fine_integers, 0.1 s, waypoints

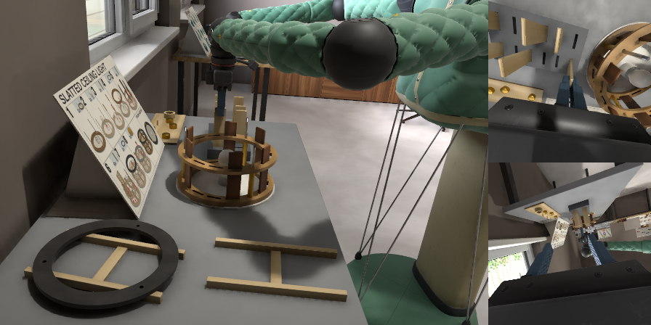R 702 -524 972, 15 89 -42, -99 17 1, 66. L 742 64 899, 0 0 -100, 1 100 0, 4. Camera 791 1214 1259, -10 -91 -41, -99 8 8
70217,-52375,97249,-13657,16298,8776,6634,74207,6445,89936,-223,-31377,5,392

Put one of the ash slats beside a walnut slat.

70171,-52388,97302,-13643,16287,8780,6633,74106,6372,96497,-216,-31353,-131,0
